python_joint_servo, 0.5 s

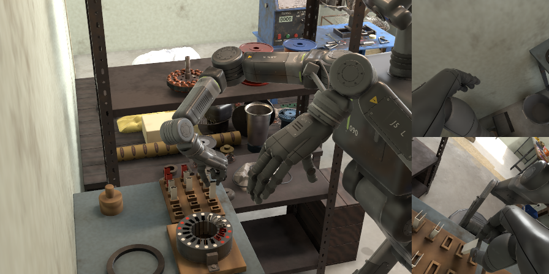R joints 81 48 -99 90 111 -99 -133, 365 -272 81, 0 0 -100, -100 10 0, 5, tips 15 33 124, 16 61 125, 6 44 70, -10 40 62, -21 39 56. L joints 105 55 -63 113 82 -103 54, 424 239 431, 0 0 -100, -100 0 0, 96, tips 15 12 123, 21 -106 124, 4 -106 125, -13 -107 122, -28 -104 102. Torso joints 350. Camera 806 901 964, -29 -81 -50, -94 34 0
right.servo_j([1.415, 0.833, -1.725, 1.566, 1.935, -1.734, -2.317])
right.gripper.move(0.005)
right.move_thumb(0.015, 0.033, 0.124)
right.move_index(0.016, 0.061, 0.125)
right.move_middle(0.006, 0.044, 0.070)
right.move_ring(-0.010, 0.040, 0.062)
right.move_little(-0.021, 0.039, 0.056)
left.servo_j([1.833, 0.962, -1.091, 1.978, 1.424, -1.796, 0.945])
left.gripper.move(0.096)
left.move_thumb(0.015, 0.012, 0.123)
left.move_index(0.021, -0.106, 0.124)
left.move_middle(0.004, -0.106, 0.125)
left.move_ring(-0.013, -0.107, 0.122)
left.move_little(-0.028, -0.104, 0.102)
torso.move(0.350)

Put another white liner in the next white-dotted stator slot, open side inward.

right.servo_j([1.545, 0.842, -1.702, 1.573, 2.099, -1.647, -1.791])
right.gripper.move(0.000)
right.move_thumb(0.016, 0.040, 0.122)
right.move_index(0.017, 0.054, 0.123)
right.move_middle(0.006, 0.044, 0.065)
right.move_ring(-0.010, 0.040, 0.058)
right.move_little(-0.021, 0.039, 0.053)
left.servo_j([1.833, 0.962, -1.091, 1.976, 1.424, -1.796, 0.944])
